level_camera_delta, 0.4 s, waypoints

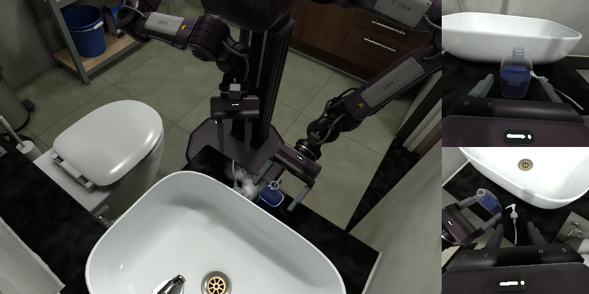R 48 602 445, 4 80 -60, -100 0 -7, 52. L 148 679 358, -63 35 -70, -74 0 67, 95. Camera 729, 2 81 59, 100 -2 0

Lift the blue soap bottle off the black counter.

R501499501500500500500 L487507486500500500500
